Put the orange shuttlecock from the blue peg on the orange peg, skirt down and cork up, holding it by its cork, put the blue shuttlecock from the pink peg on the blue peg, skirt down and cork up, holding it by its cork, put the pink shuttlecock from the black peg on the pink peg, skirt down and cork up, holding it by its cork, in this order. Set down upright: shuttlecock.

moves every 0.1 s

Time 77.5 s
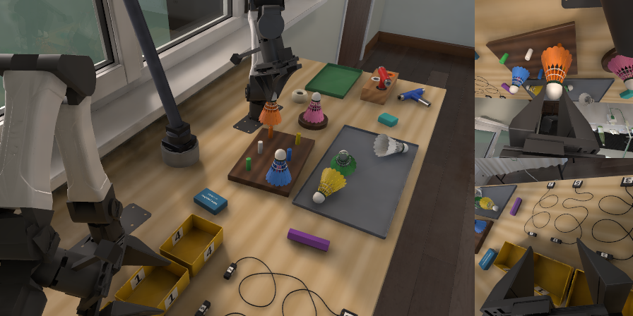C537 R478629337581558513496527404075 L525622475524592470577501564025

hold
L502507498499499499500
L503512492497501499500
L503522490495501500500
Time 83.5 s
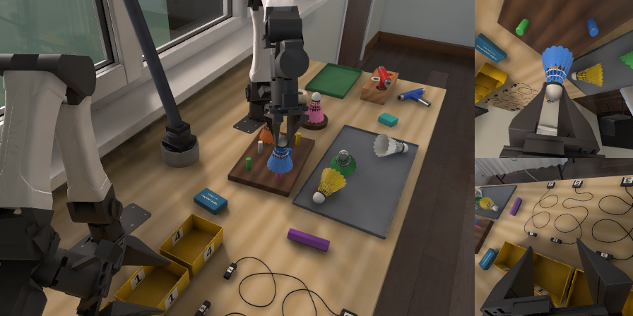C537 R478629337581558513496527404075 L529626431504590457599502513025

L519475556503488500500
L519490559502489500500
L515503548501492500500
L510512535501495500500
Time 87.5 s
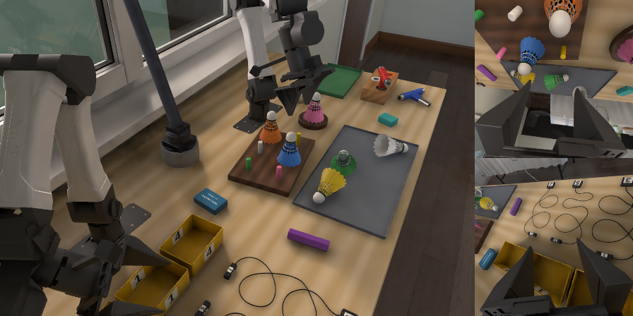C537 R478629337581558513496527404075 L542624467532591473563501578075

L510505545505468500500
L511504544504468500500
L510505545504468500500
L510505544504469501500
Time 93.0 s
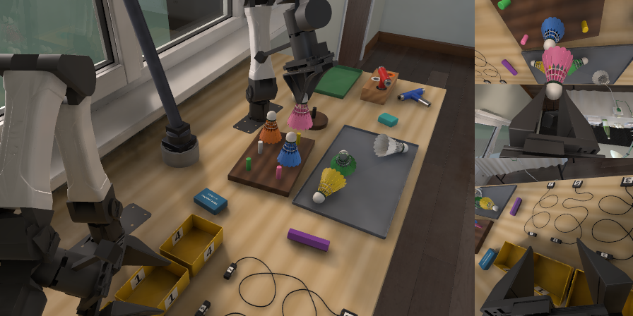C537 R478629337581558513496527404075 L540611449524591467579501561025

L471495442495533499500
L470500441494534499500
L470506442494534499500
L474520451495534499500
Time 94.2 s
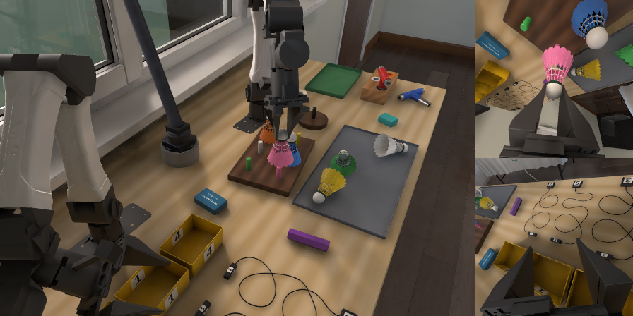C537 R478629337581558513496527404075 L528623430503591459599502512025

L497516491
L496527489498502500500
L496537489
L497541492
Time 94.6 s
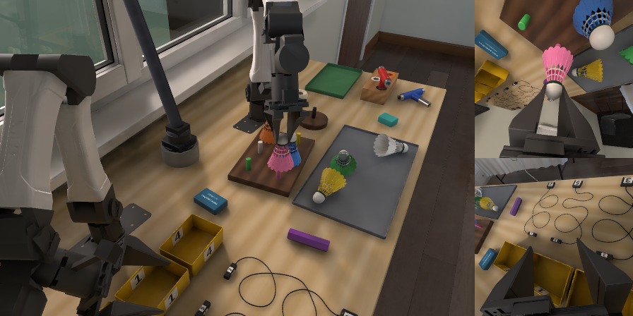C537 R478629337581558513496527404075 L528627429503591458599502511025

L497539495501501501500
L497531497
L497523497500501501500
L497517498
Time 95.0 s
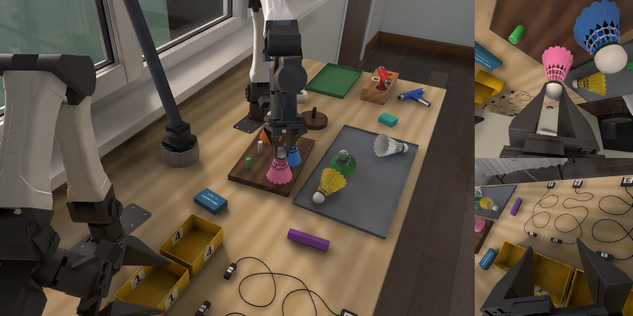C537 R478629337581558513496527404075 L528636429503591460599502511025

L497514499501501501540
L497511499501501501540
L497510500502501501540
L497509501502501501519
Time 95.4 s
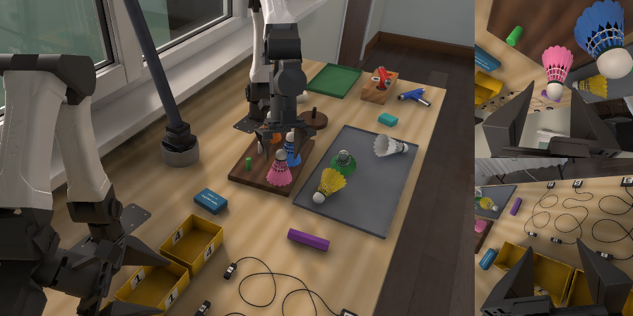C537 R478629337581558513496527404075 L528637429503591459599502511071

hold
L497508501
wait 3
L497495506502501501500
L497481512503501501500
L498463520504501501500
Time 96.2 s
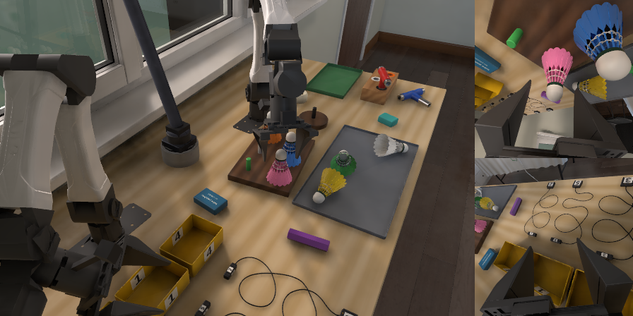C537 R478629337581558513496527404075 L528637430503592461599502511074

L499444526505501501500
L498428527501501501500
L497424528499501501500
L496437525497501501500
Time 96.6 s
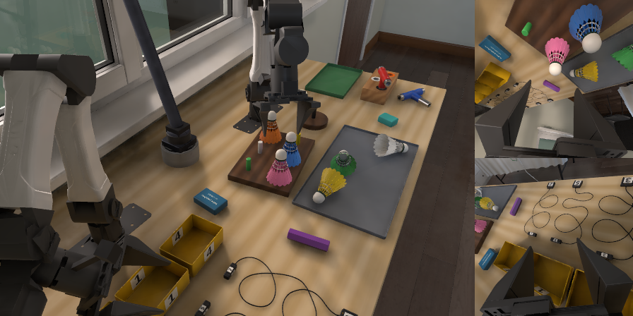C537 R478629337581558513496527404075 L528619434503591459599501512074

L497454520497502501500
L497473515
L498486510500502501500
hold
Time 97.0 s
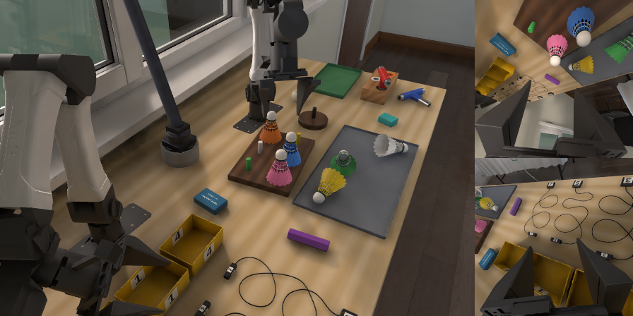C537 R478629337581558513496527404075 L528612437503591458599502511074

L499492504
hold
hold
hold
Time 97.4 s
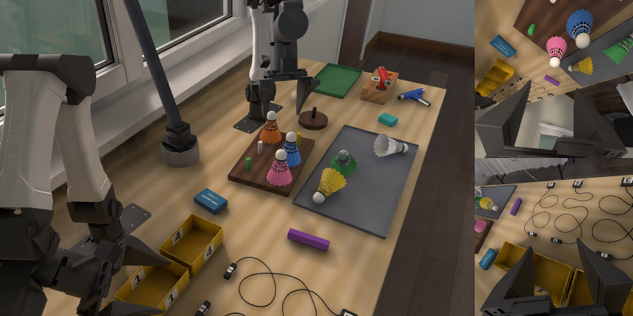C537 R478629337581558513496527404075 L527612438503591459599502511074

hold
hold
hold
hold
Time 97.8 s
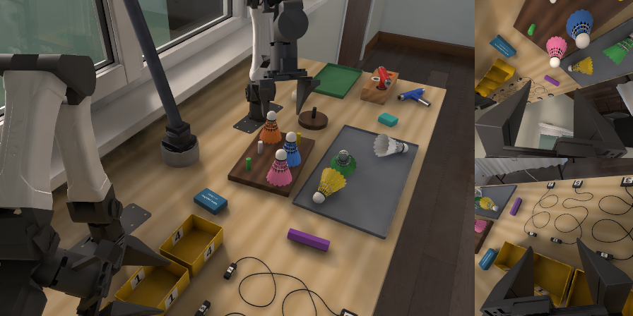C537 R478629337581558513496527404075 L527612438503591459599502511074

done
